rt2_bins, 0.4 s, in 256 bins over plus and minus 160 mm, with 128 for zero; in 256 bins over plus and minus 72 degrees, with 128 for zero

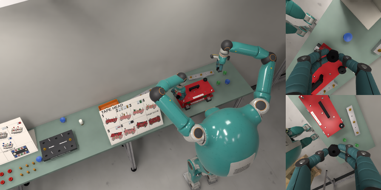R 415 -177 1183, 1 0 -100, 86 -50 1, 22, tips 0 -20 145, 12 19 146, -12 19 146. L 411 134 1012, 1 1 -100, 79 61 2, 22, tips 0 20 145, 12 -19 147, -12 -19 146. Base. Camera -490 720 2639, 52 -18 -83, -38 -93 -4

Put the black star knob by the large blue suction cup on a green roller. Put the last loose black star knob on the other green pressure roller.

0 113 141 53 128 128 211 241 128 128 128 128 128 128 128 128 128 116 106 132 127 127 172 241 128 128 128 128 128 128 128 128 128 128 128 128
